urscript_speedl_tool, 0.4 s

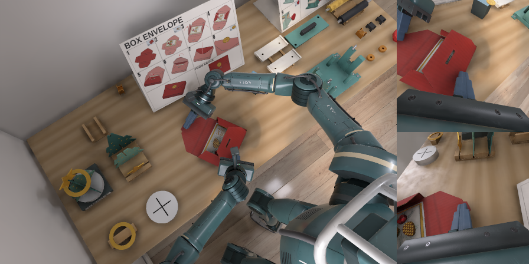R -44 1035 349, -48 65 -59, -77 0 63, 0. L 131 1004 225, 12 75 64, 98 0 -19, 0. Base. Camera 1871, 0 96 30, 100 0 0

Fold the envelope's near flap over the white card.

speedl(in_tool([0.002, 0.000, -0.002, 0.00, 0.00, 0.00]), a=5) # right
rq_move(254) # right
speedl(in_tool([-0.019, 0.007, 0.019, 0.00, 0.00, 0.00]), a=5) # left
rq_move(254) # left
set_base([0.000, 0.000, 0.000])
